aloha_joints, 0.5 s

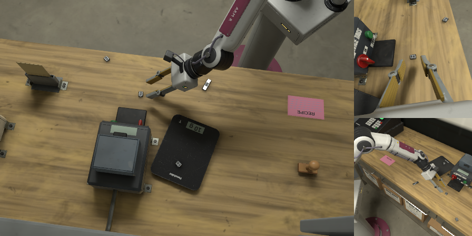R joints -16 45 87 -67 37 -76, 736 42 913, 57 -42 -71, -59 -81 0, 42. Camera 966 442 1902, -22 -25 -94, -79 61 2
[-0.274, 0.785, 1.523, -1.175, 0.644, -1.322, 0.29]

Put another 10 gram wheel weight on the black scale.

[-0.241, 0.895, 1.389, -1.150, 0.666, -1.338, 0.29]
